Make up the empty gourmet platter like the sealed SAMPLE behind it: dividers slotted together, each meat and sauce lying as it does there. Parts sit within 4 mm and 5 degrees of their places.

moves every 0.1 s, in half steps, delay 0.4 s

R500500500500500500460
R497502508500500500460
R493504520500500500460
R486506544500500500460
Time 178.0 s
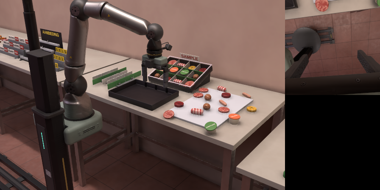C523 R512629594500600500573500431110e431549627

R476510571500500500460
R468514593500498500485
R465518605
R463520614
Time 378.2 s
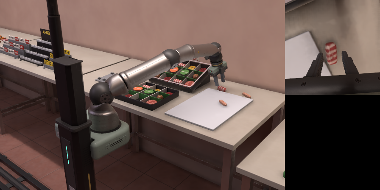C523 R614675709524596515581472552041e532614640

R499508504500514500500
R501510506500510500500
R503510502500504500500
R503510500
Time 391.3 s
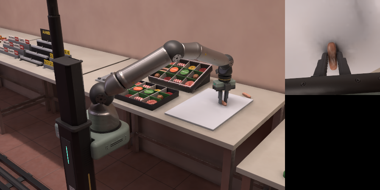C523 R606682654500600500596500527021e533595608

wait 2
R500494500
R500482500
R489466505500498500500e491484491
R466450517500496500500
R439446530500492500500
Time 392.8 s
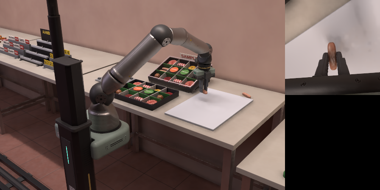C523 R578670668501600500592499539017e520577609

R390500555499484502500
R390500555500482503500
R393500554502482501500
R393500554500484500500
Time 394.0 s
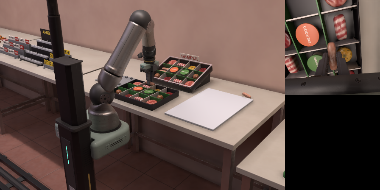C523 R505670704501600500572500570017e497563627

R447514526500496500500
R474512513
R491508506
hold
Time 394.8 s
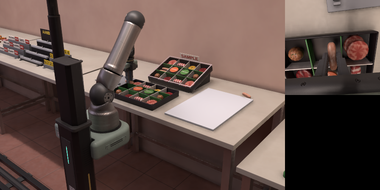C523 R477673718500600500565500576017e490567643

R498534499
R498544499e514518518
R500542497
R500530500
R500518500
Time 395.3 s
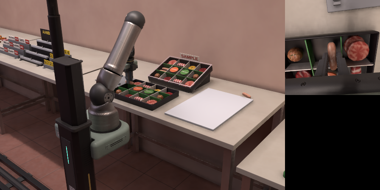C523 R477675718500600500565500576017e491567644

hold
hold
hold
R500500500500500500504
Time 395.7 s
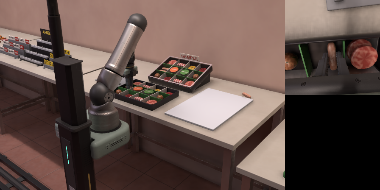C523 R477683718500600500565500576017e493571647

hold
hold
hold
R500494500
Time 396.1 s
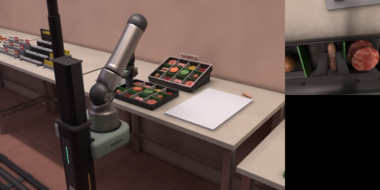C523 R477684718500600500565500576017e493571648

R500482500
R502464501
R506440499501502498500
R521426495501508498500
R553434488502516497500
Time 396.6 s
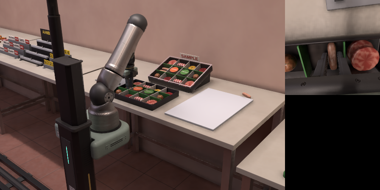C523 R477684718500600500565500576021e493571647

R583454483502522494500
R600474480503526492500
R605488479505528493500
R605498479505532493500
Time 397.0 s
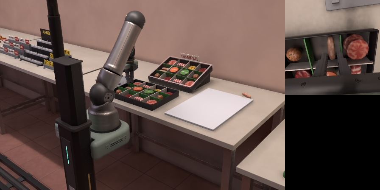C523 R479672718501600500567499574021e490566641

R605500479506534492500e518502481
R603500480507534490500
R603500480509534491500
R599500482509536491500
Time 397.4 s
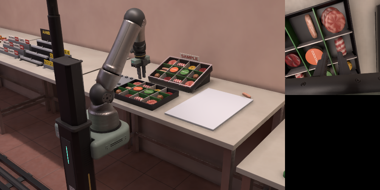C523 R500665714506600502580494560021e491562633

R599500482509536491500
R594500481510536493500
R594500481510538493500
R594500481513538492500
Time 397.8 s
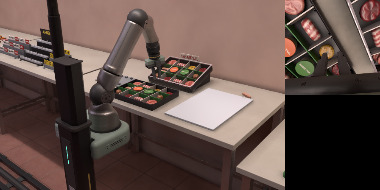C523 R522665709513599505592486537021e494563630

R596498482513536492500
R595498479513536492500
R594500481515538493500
R593498483515538493500e528520495
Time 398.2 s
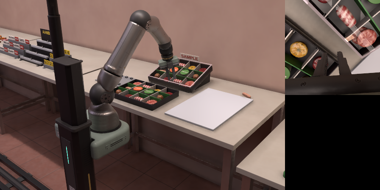C523 R544665705520598507597479509021e498564628

R596498482515536493500e530522496
R596500482517536493500
R594498481517536493500
R594498481518534496500
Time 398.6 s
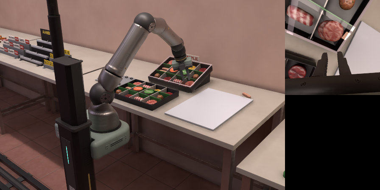C523 R565665701528595511594475479021e502567628

R597500481518534496500
R600500480519534494500
R599498482519532494500
R600498480518530496500
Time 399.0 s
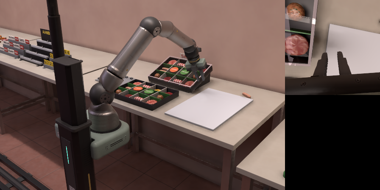C523 R586664696536592513583475450021e509572628

R601498479520530497500
R603500480520528497500
R604504478518526496500
R605516479517524497500
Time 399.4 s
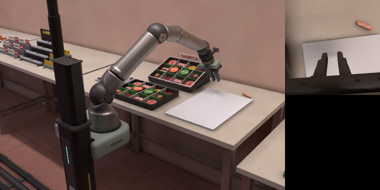C523 R608664692542589516567481428021e517580629

R596532482515522496500
R574554486512518496500
R547560492510514497500
R525550496
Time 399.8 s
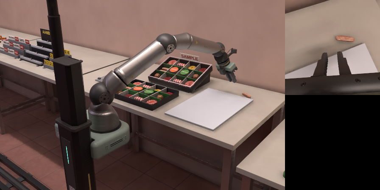C523 R630664687548586519549491413021e527594629

R507530500503502500500
R500512500
hold
hold
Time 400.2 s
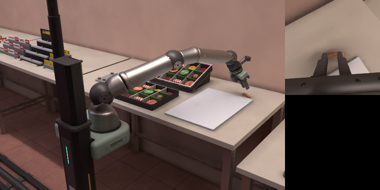C523 R647674684552583519536499407021e536614632

R499500502500500500540
R500500500500500500540
R500500500500500500540
R500500500500500500519
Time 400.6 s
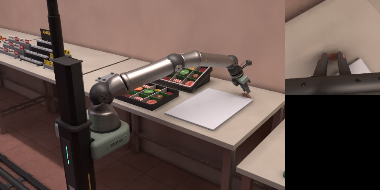C523 R648678684552583520535500406021e537617632

hold
hold
hold
hold
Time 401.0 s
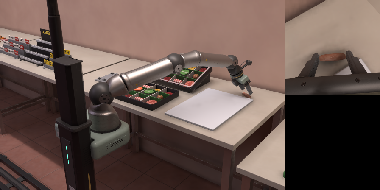C523 R648678684552583520535500406068e537617632

hold
R500504500
R499508502498502499500
R499512502
R500510503
R500510500
R500508500
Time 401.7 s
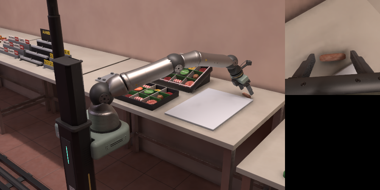C523 R648679684552583520535500406079e537617632

R500506500
R500508500
R500510500
R500510500
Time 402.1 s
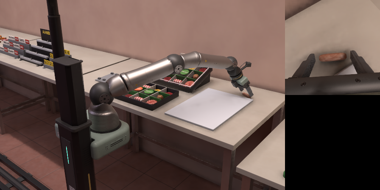C523 R647681684553583519535499406079e537618633

R500510500
R500510500
hold
hold
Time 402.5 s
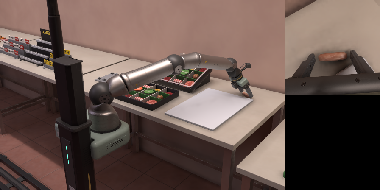C523 R647683684553583519535499406079e537619633

hold
R500500500500500500497
hold
R500500500500500500497
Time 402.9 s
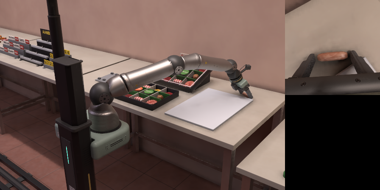C523 R648685684553583519535499406079e537619633

hold
R500500500500500500497
hold
R500500500500500500497
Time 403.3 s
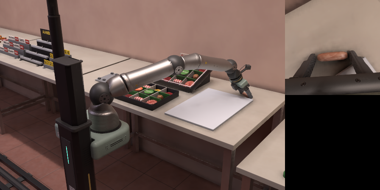C523 R647685684553583519535499406072e537619633

hold
hold
hold
R500500500500500500497
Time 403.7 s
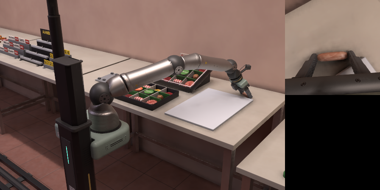C523 R648685684553583519535499406067e537619633

R500500500500500500496
R499496502500500500509
R499486502500500500497
R494472501500500500496
R479462502502502501509
R455462505502506501497e475420490
R427470510500510500500e457396499
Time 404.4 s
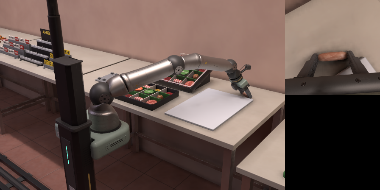C523 R647685684553583519535499406065e537619633

R403482512499514502509e441392514
R394492511499516502500
R393500510499516502500
R393504510499518502500
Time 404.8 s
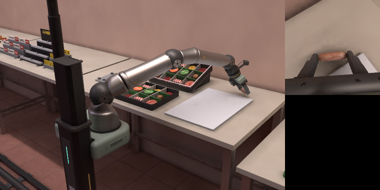C523 R643678685553583518533500405064e534609632

R394506511500518500500
R400512510500514500500
R415516509497510500500
R442522506497508500500
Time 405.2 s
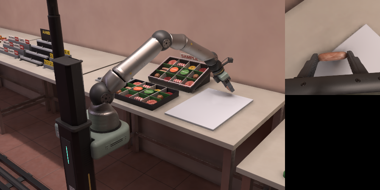C523 R620675688555583513522500402064e519587637

R465524505
R482520502
R493514500
R499508502
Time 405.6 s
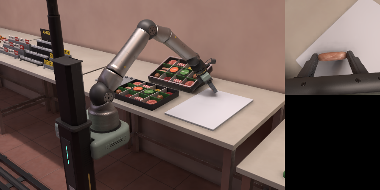C523 R599677690556583506511500401065e503577646

hold
hold
R500500500502500501514
hold
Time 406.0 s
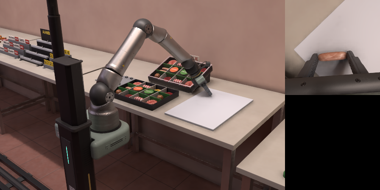C523 R594681690556583505509499400065e500577650

hold
hold
R500496500
R500484500
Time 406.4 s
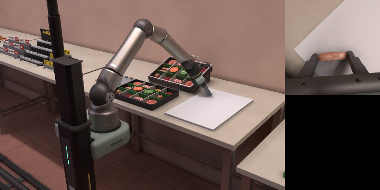C523 R594682690556583505509500400078e500577650

R499472502498498499500
R499468502494494501500
R498472499489486505500
R500482497482472512500
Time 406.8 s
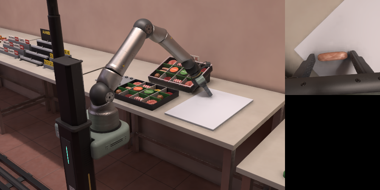C523 R594681690555583505509500400079e500577650

R498488499477460515500
R499492502474454516500
R497492500473450518500
R498492499474448519500
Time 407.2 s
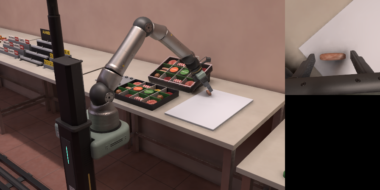C523 R594675690553585505518494402079e500574646

R500494500477448518500
R500496500479446519500
R502496501480446518500
R504498501483444517500
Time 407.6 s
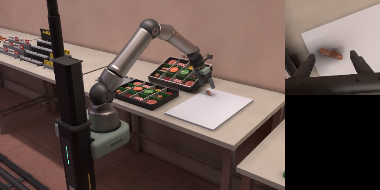C523 R593673690540592504553481417079e508575637

R503502502484444518500
R506506499486444520500
R503510500491444520500e540546489
R500512500493444520500e536546491
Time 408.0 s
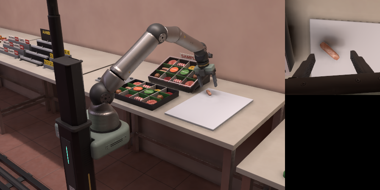C523 R593671690526597502583479449079e516580632

R501512498493450517500e528542498
R499510502495460514500
R500514500499472509500
R500520500499486504500
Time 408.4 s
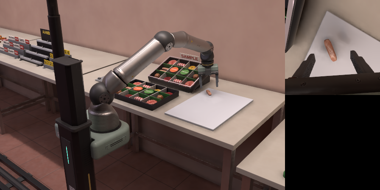C523 R594673690510600501599490490079e524589630

R500522500
R499514502
hold
R500500500
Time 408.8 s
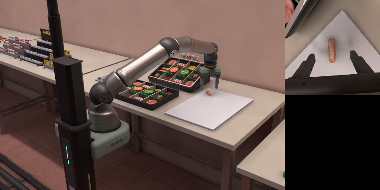C523 R594676690501600500599499517079e529596630

hold
R500502500500504500460
R499506502500510500460
R497508500500512500460
R497508500
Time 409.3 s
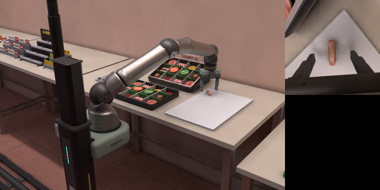C523 R594678690500600500598500518079e530598630

R500508500
R502508501500500500475
R500508500
R500510500
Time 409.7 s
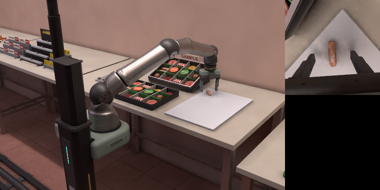C523 R594679690500600500599500512079e529598631

R501510498
hold
hold
hold
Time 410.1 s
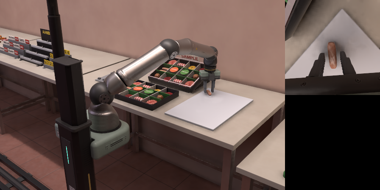C523 R594681691500600500599500511033e530599631

R500500500500500500497
R500500500500500500496
hold
R499500502500500500497
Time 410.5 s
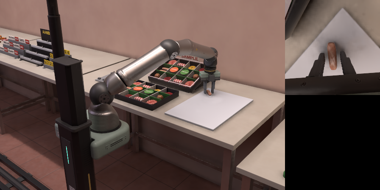C523 R594682690500600500599500511033e530599631

hold
R500500500500500500497
hold
R500500500500500500497
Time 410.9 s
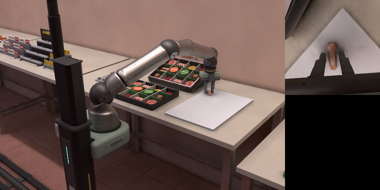C523 R594682690500600500599500511026e530599631

R500500500
R500500500500500500497
hold
hold
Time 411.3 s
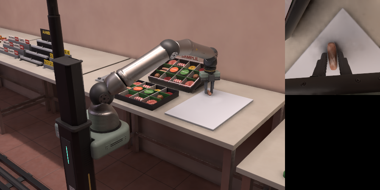C523 R594682690500600500599500511020e530599631

R500500500500500500497
hold
R500494500500500500496
R500482500500500500509
R492464501500498500509
R469442505500494500500
R441434510500490500500
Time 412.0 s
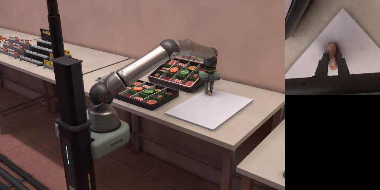C523 R594682690500600500599500511017e530599631

R411450515500486500500
R391474518500482500500
R382488522500480503500
R382496522500478503500e458452487
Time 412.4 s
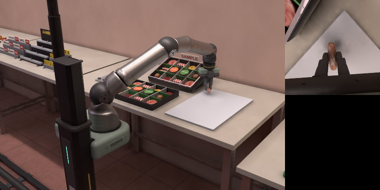C523 R591675691500600500599500513017e527594630

R383500520500478500500e458458490
R383500520500478500500e456460496
R385500521499476502500
R386500519499476502500
